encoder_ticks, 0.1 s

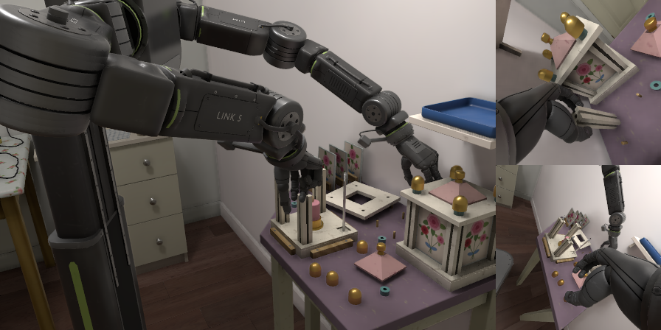R joints 97 81 -122 131 87 -35 -21, 367 -219 220, 0 0 -100, 43 90 0, 33, tips 13 16 105, 20 62 105, 5 62 105, -8 34 56, -17 33 50. L joints 76 13 -112 51 86 -22 -11, 669 58 109, 20 16 -97, -61 79 0, 35, tips 13 -16 104, 20 -64 106, 5 -63 105, -9 -34 56, -18 -33 50. Torso joints 848. Base. Camera 352 -877 555, -8 92 -37, 100 6 -6
3155,2968,658,3534,3038,1655,1809,33,13,16,105,20,62,105,5,62,105,-8,34,56,-17,33,50,2909,2199,769,2625,3028,1796,1919,35,13,-16,104,20,-64,106,5,-63,105,-9,-34,56,-18,-33,50,848,0,0,2048

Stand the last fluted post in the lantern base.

3155,2968,658,3534,3038,1655,1809,33,13,16,105,20,62,105,5,61,105,-8,34,56,-17,33,50,2908,2198,768,2624,3026,1797,1921,35,12,-16,104,20,-62,105,5,-62,105,-9,-34,56,-18,-33,49,848,0,0,2048
